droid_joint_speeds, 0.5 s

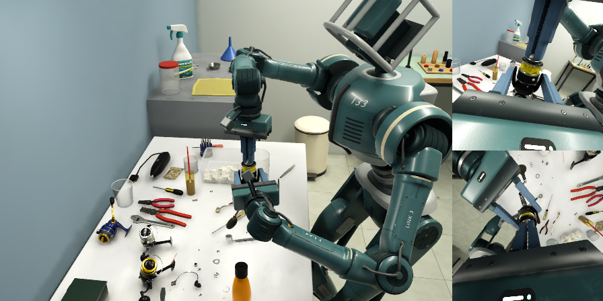R joints 106 1 -85 76 -74 99 24, 428 70 1062, -2 0 -100, 80 -60 -2, 4. L joints 29 32 -21 100 -57 74 -61, 427 75 1012, -13 -99 -1, -99 13 5, 56. Torso joints 355. Base. Camera 691 967 1609, -19 -85 -49, -97 23 -2

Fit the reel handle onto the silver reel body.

[-0.02, 0.01, 0.00, 0.02, -0.02, -0.01, -0.10, 1.00, 0.00, 0.00, 0.00, 0.00, 0.00, 0.00, 0.00, 0.58, 0.000, 0.000, 0.000, 0.000]
